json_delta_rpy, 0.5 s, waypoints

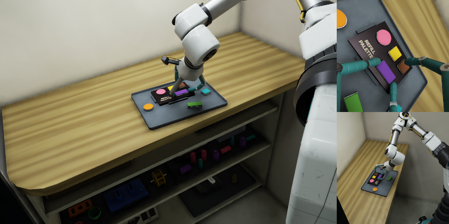R 496 -345 35, 47 -38 -80, -25 -92 29, 57, tips 0 -35 199, 29 17 198, -31 19 199. Base. Camera 80 389 577, 43 -66 -61, -87 -49 -8

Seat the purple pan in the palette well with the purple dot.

{"arm": {"position": {"x": -0.8, "y": 0.6, "z": 12.5}, "rotation": {"roll": 0.0, "pitch": 0.1, "yaw": 0.0}, "grip": 0.38, "thumb": {"thumb_x": 0.0, "thumb_y": -6.2, "thumb_z": 0.8}, "index": {"index_x": 1.2, "index_y": 0.2, "index_z": 0.0}, "middle": {"middle_x": -5.7, "middle_y": 1.6, "middle_z": 0.7}}, "base": {"forward": 0.0, "left": -0.1, "turn_left": 0.0}}
